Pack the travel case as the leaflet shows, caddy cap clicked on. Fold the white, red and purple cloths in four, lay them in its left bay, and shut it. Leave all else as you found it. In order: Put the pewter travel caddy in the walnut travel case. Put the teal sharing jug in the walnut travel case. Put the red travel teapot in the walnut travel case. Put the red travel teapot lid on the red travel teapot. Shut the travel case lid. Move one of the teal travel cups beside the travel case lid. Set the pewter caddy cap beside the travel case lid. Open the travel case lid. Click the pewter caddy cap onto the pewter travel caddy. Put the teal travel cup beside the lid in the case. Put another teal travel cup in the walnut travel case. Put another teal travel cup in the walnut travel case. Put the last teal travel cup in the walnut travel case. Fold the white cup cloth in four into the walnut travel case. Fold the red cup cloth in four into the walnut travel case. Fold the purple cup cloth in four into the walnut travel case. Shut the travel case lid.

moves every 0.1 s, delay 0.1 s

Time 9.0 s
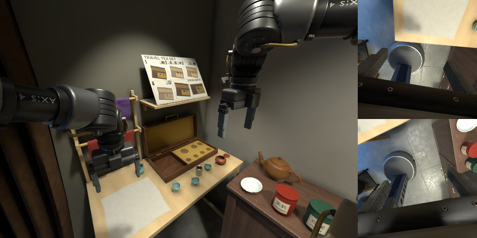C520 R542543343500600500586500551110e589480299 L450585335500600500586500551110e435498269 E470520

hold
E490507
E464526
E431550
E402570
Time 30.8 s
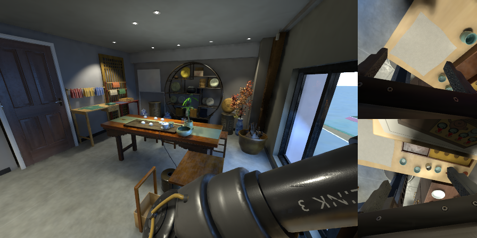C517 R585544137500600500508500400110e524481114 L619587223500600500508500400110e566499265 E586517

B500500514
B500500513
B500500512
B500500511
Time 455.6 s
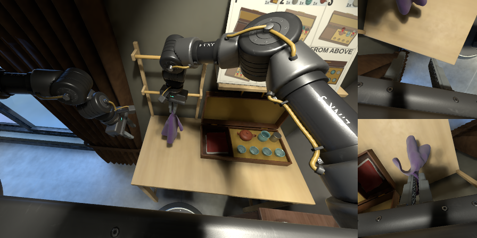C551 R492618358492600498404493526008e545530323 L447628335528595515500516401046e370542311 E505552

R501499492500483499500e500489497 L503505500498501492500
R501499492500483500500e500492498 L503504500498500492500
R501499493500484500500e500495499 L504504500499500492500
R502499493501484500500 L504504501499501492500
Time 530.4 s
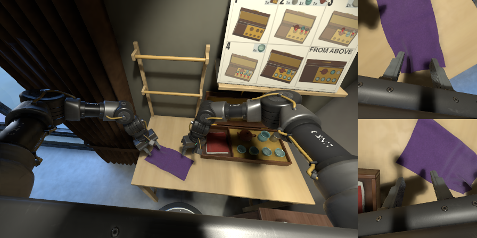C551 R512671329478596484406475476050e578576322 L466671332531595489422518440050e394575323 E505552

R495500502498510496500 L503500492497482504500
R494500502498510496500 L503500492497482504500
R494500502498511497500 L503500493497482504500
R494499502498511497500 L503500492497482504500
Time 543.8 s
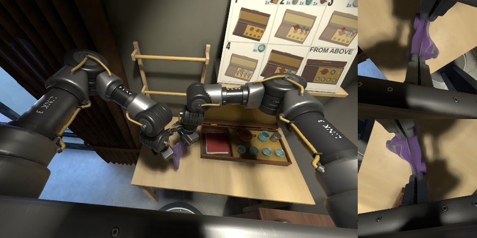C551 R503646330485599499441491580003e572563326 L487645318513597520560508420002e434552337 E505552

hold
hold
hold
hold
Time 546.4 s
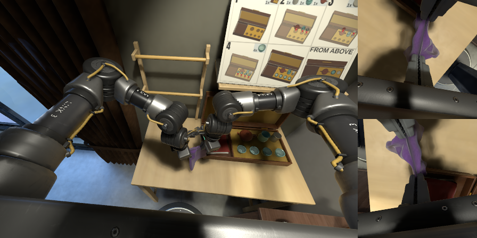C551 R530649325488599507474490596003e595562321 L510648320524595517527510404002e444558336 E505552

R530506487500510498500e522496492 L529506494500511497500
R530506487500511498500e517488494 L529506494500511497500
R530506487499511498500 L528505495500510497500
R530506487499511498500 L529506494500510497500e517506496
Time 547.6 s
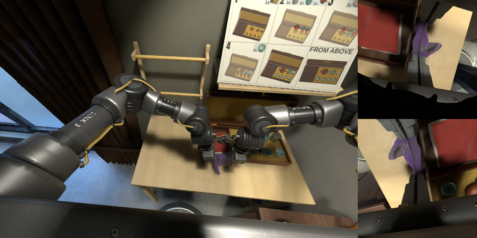C551 R562657318499599510509490599003e618562310 L542656320538592505491509401002e461568331 E505552

R500505517504500499500 L500505517504500498500e497499501
R501505517505500499500 L500505516504500498500e499501500
R502505517505500500500 L501504517505500498500e498502500
R503505516505500500500 L502505516505500498500
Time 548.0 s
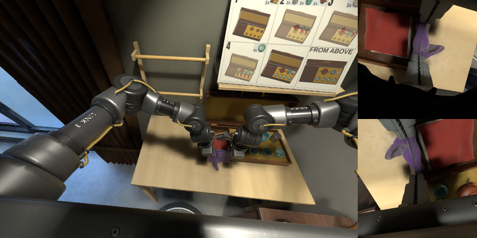C551 R563659325500599516509484598003e618564310 L543658327541591510491515402002e460569331 E505552

R502505516504500500500 L502505517504500499500
R501507516503500499500 L501507517503500499500
R501508517503500499500 L500508517502500499500
R501509517 L500509516502500499500
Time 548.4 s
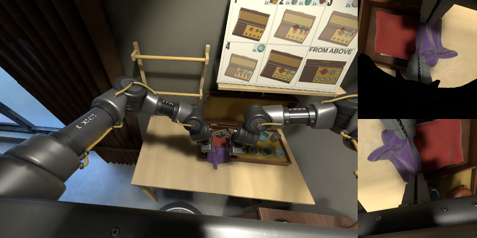C551 R564661332500598521509479597003e618566309 L544661334542589515491520403002e459570331 E505552

R502509516502501500500 L501509517502500499500
R503510516502501500500 L502510516502500499500
R503510516502500500500 L502509516502500499500
R502509517502500500500 L501509516502500499500
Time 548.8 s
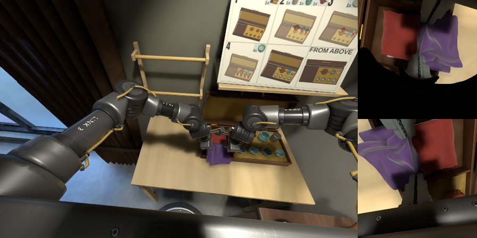C551 R564665338500597524509476597003e617569309 L544665341543589517491523403002e459573330 E505552

R501509515502500500500 L501508516502500499500
R501506510 L500506510
hold
hold
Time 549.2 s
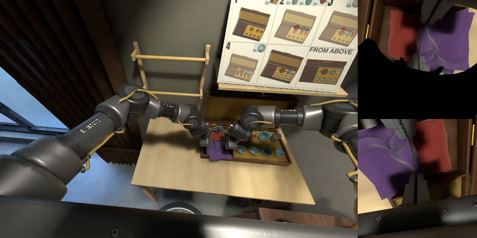C551 R565669344500597526509475596003e616571309 L545668346544588519491525404002e460576329 E505552

hold
hold
hold
hold
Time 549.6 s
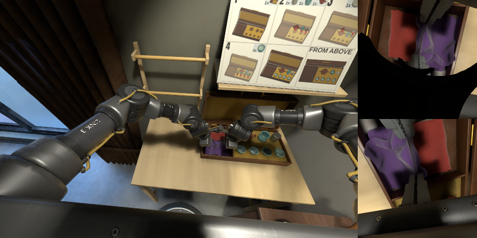C551 R565669345500597526509474596003e616571309 L545668347544588519491525404002e460576330 E505552

R501502506501500499500 L500502506501500500500e503497500
R501504512502500499500 L501504512
R501505514 L502504515502500500500
R502505515 L501505515
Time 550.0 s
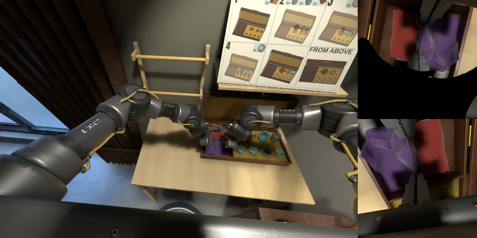C551 R565669347501596527509473596003e615571310 L545669349544587520491526404002e461575329 E505552

R502505515502500499500 L501505515502500500500
R502505515 L501505514
R502505514502501499500 L501504514502500500500
R502505514 L501504514
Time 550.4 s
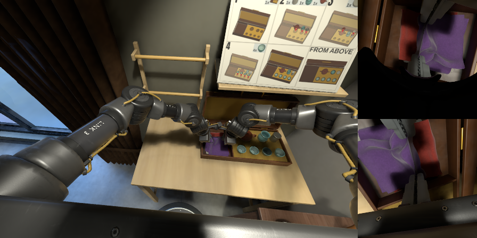C551 R566672353501596529509471595003e613573311 L546671355544587521491528404002e463577328 E505552

R501505514502500499500 L501505515502500499500
R502505515502500499500 L501505515
R502506512 L500506512
R501507510 L500507509
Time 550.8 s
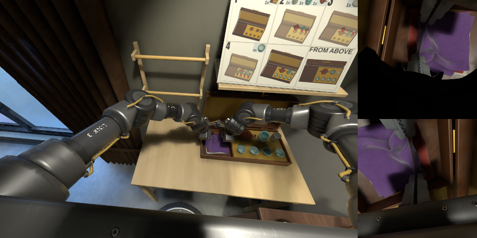C551 R566674359502595531509469595003e610574312 L546673361545586523491530405002e465579326 E505552

R501508508 L500509508
R501508507 L500508508
R501505505
hold
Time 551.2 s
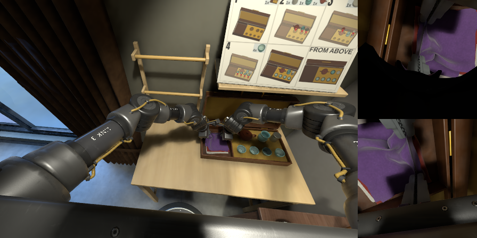C551 R567677363502595531509469595003e608576312 L547676365545586523491530405002e468582324 E505552

hold
hold
R500500500500500500533 L500500500501500500534
hold
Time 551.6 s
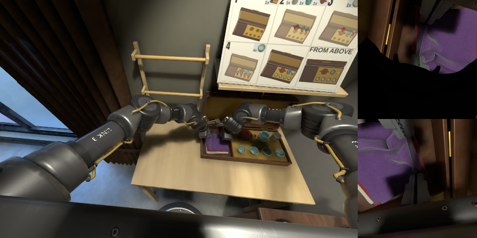C551 R567677363502595531509469595003e608577312 L547676365545586523492530405002e469583324 E505552

L500500500
hold
hold
hold
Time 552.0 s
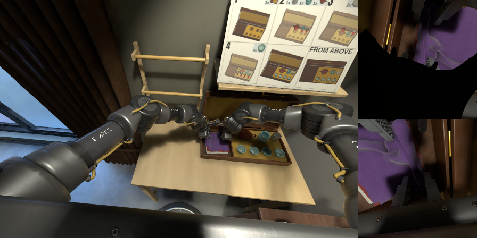C551 R567678363502595531509469595035e608577312 L547677365545586524492531405036e469583324 E505552

hold
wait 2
R500495500501500500500 L500495501
R500490501502500500500 L500490502501500500500
R500487502503500500500 L500487502502500500500
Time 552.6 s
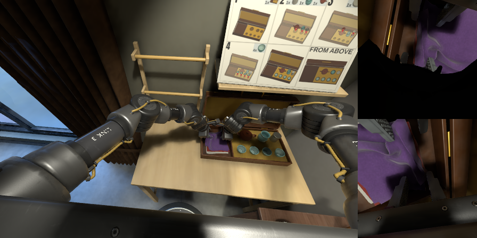C551 R567676363502595532509468594036e608576312 L547675366545586524492531405036e468582324 E505552

R500487501503500500500e504490501 L500487501503500500500
R501483498504500499500 L499483498504500500500
R499478495505500499500 L498479494506500501500e491481510
R499476492506500499500 L499476492506500501500e491479509
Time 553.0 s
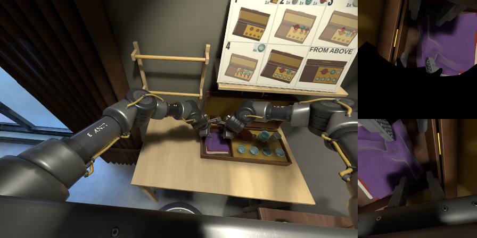C551 R567670363503593537509463593036e610572312 L546669365545585528492536407036e466578327 E505552

R499477492506500500500 L499477492506500500500e493482508
R500486494 L499485495
R500494498
hold
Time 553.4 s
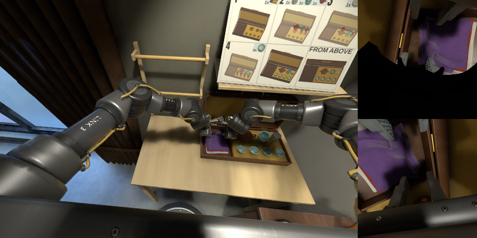C551 R567662361503590543509457590036e615568311 L546661363545583534491542410036e462571331 E505552

hold
hold
L505508494497499501470
L510516489494499502500
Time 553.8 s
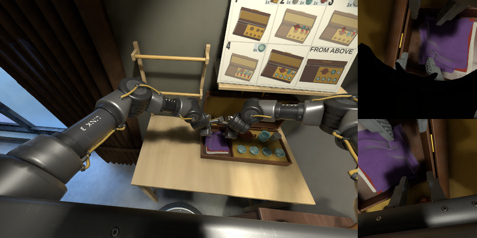C551 R567662361503591542509458590036e615568310 L546662363545583534492541409036e462571330 E505552

L512521487492500502500
L511521489492500502500
L507518493494500502500
L503513497497500501500
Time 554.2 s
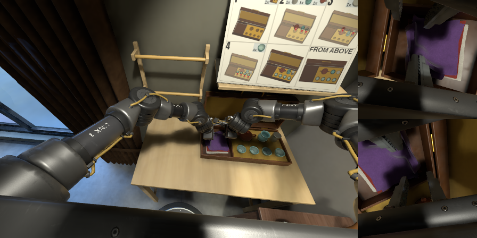C551 R567662361503591542509458590036e615568311 L551670358542587525491531405002e469576326 E505552

L500511500
L500511501
L500511501499500500500
L500510501e503512494
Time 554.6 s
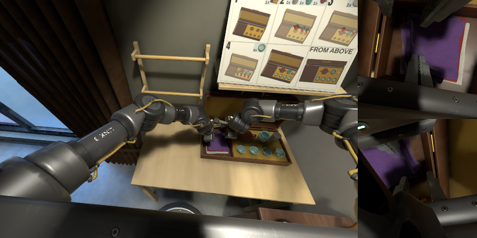C551 R567662361503591542509458590036e615568311 L551675358542588523491530405002e473580323 E505552

L500507504
L498504506
L498500509
L498501508
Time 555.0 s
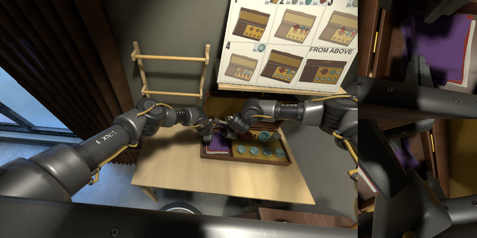C551 R567662361503591542509458590036e615568311 L551677360542588523491529405002e474584321 E505552

L498501509
L498501509
L498500508
L498500507
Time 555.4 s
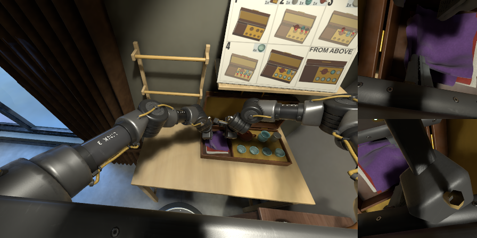C551 R567662361503591542509458590036e615568311 L550678364542588523491529405002e475584320 E505552

L497500508501499500500
L497500508
L498500508501500500500
L499499507
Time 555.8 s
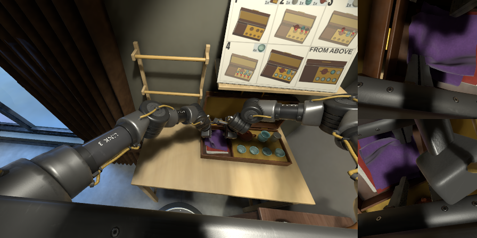C551 R567662361503591542509458590036e615568311 L549678367541588524491530405002e476585320 E505552

L499495506502500500500
L498491504503500499500
L498489503503500499500
L498489502502500500500
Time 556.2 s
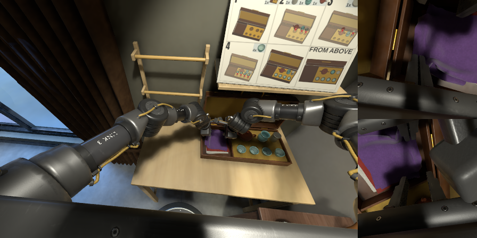C551 R566662361503591542509458590036e615568311 L549676369542587526491532406002e475584320 E505552

L498485499502500500500
L497481494503500499500
L495479491503500499500
L495478491503501499500
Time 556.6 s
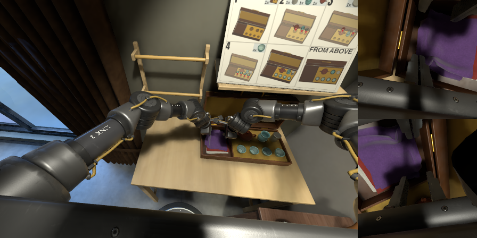C551 R566662361503591542509458590036e615568311 L548669368542586529492536407002e469580325 E505552

L495478491503501499500e483483511
L496480491503500498500e486483510
L497488494502500499500e491490506
L499495498
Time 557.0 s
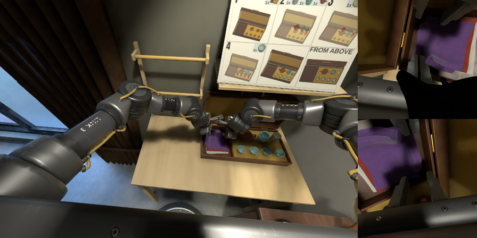C551 R567662361503591542509458590036e615568311 L546661364544583533492540409002e462573330 E505552

hold
hold
hold
R505493493504500499492 L490494492500500501540
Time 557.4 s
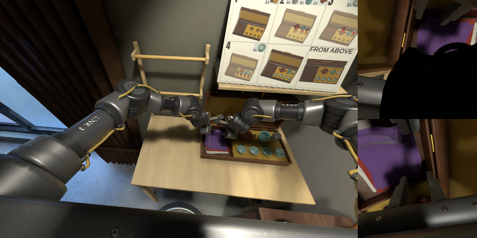C551 R567662361503591542509458590036e615568311 L546660364544584533492540409002e461572330 E505552

R510485487507500499500 L481487485500500501540
R512481484509500499500 L476483482500499501540
R512480484509500499500 L475483481500499501540
R512481484509500499500 L475484482500499502500
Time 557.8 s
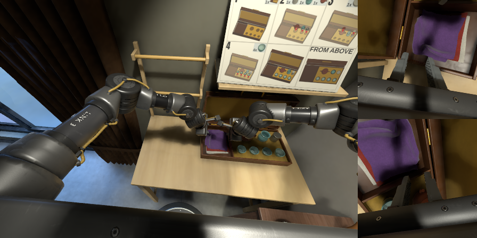C551 R570656356504586551508449586028e621566307 L538655358543584533492540409042e454569333 E505552

R513481486509500499500 L474485483
R515479492511500499500 L465489482499499503500e475485505
R516477499512500499500 L455495480499499504500e469485505
R516475502513500499500 L449497479498498505500
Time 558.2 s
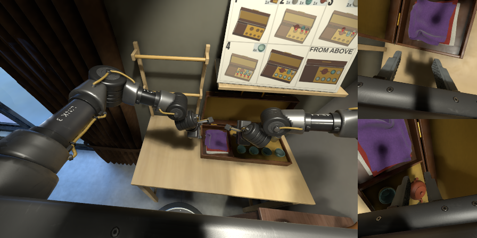C551 R576648351505578563507437577028e630565300 L526650351540585534492540409060e444564335 E505552

R516475503514500499500 L448498479498498505500
R517473503514500499500e526500466 L447498480498498506500
R517474502514500499500e526503464 L448499479498498506500
R516472503514500499500e522512462 L448498479498498505500
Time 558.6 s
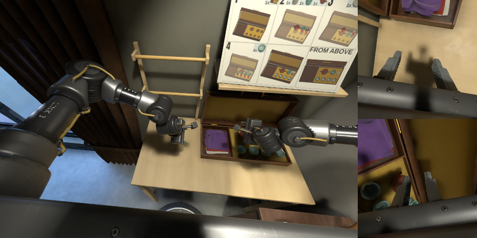C551 R583638353506565576506424565028e640564288 L505649342533589533491537408060e430559336 E505552

R518473504514500498500e518520462 L448498480498498505500
R519471512515500498500 L448498480498498505500e469488496
R520472519516500498500 L451499481498498505500
R520472525516500499500 L468499488
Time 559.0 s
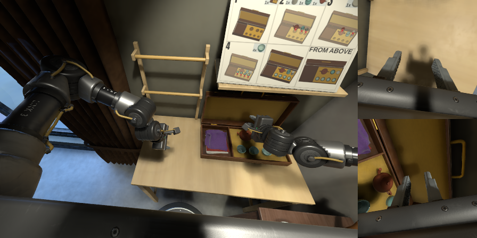C551 R590627355508549587505413549028e647569275 L484648334526591532492535407060e416556335 E505552

R520473525516500499500
R520473524516500498500 L499501500500500501500
R519474524515500498500
R514481525512500499500 L500500500
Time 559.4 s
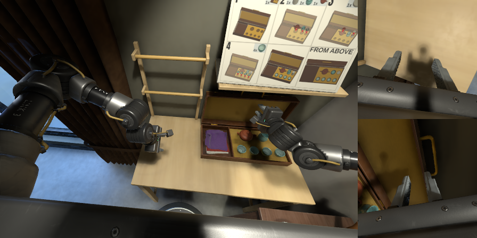C551 R598616365509530595502405530028e648572272 L479648332524592531492534406060e412554334 E505552

R508488526509500499500
R504492527507500499500e493500514
R504493526505500500500
R503496517503500500500
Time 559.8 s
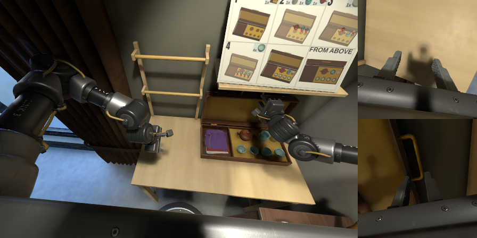C551 R602611376509518598501402518028e646573275 L479648332524592531492534406060e412554334 E505552

R502499506
hold
hold
hold
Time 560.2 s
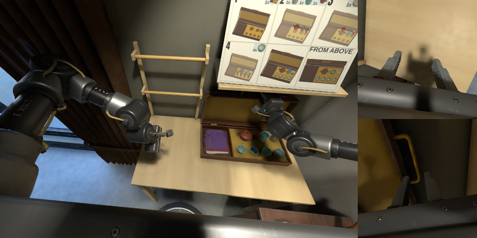C551 R602610379509516598501401516028e645572277 L479648332524592531492534406060e412554334 E505552

hold
hold
R500501501
L499500500
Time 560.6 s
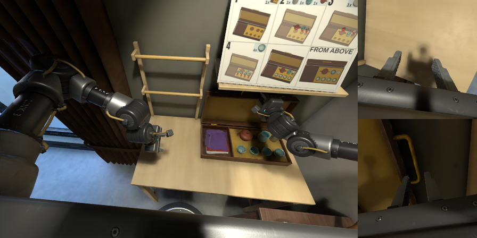C551 R602610379509516598501401516028e645572277 L479648332524592531492534406060e412554334 E505552

R499500500
hold
L500500500
hold
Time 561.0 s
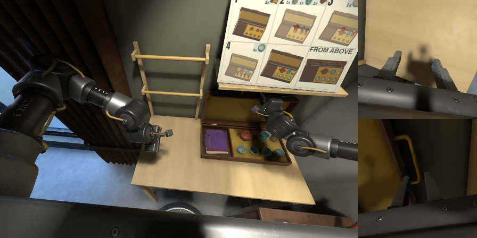C551 R602611379509516598501401516028e645573277 L478648332524592531492534406060e411554334 E505552

R501501504
R501502511
R501502517
R500503520
R501504520
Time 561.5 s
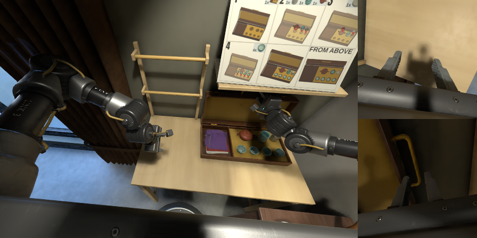C551 R602611383509516598501401516028e644573279 L478648332524592531492534406060e411554334 E505552

R501504519 L500500500
R501503516
R501501511
R501501508
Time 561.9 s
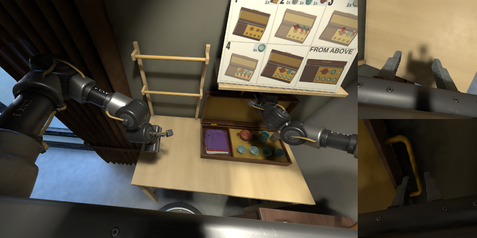C551 R603613391509516598501401516028e641573283 L478648332524592531492534406060e411554334 E505552

R500501506
R500501505
hold
hold
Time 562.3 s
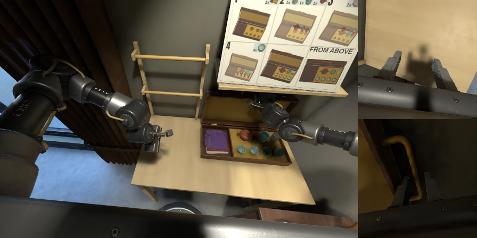C551 R603613394509516598501401516028e640574285 L478648332524592531492534406060e411554334 E505552

hold
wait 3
R501499499
hold
hold
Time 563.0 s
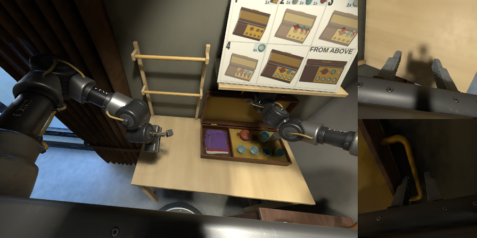C551 R603613393509516598501401516028e640574285 L478648332524592531492534406060e411554334 E505552

hold
R499500500500500500497
Re499498502
hold
R500500500500500500497
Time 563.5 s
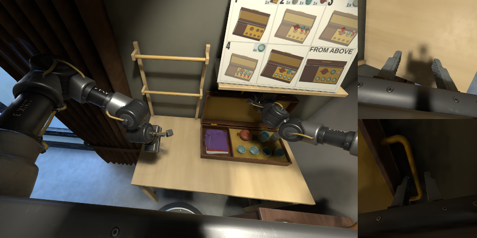C551 R603613393509516598501401516025e640573285 L478648332524592531492534406060e411554334 E505552

hold
R500500500500500500497
hold
R500499500500500500497
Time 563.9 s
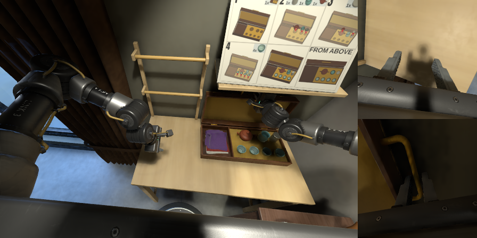C551 R603613394509516598501401516019e640573285 L478648332524592531492534406060e411554334 E505552

hold
R500499500501500500497
hold
R500500499500500500497
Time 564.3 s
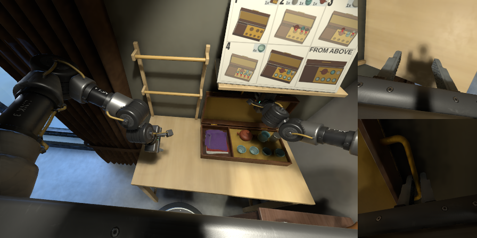C551 R603613394509516598501401516013e640573285 L478648332524592531492534406060e411554334 E505552

hold
R500499500500500500497
hold
hold
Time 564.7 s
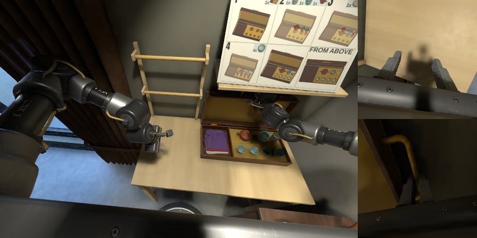C551 R603614393509516598502401516009e640573285 L478648332524592531492534406060e411554333 E505552

hold
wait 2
R499498493499500499500
R499497486498500500500
R498497481497500500500
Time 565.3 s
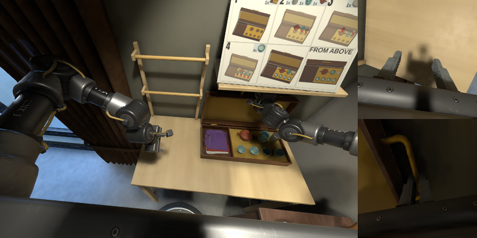C551 R603614393509517598502401516009e640573284 L478648332524592531492534406060e411554333 E505552

R498497480497500500500
R498498480497500500500
R498498481497500500500
R498499481497500499500e507493491
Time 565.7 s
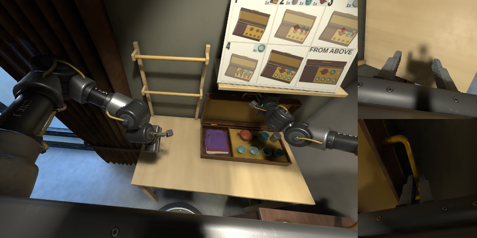C551 R602613385509521597503402520009e644572280 L478648332524592531492534406060e411554334 E505552

R498499481497500499500
R498500480496500500500
R498501481495500500500
R498501481494500500500
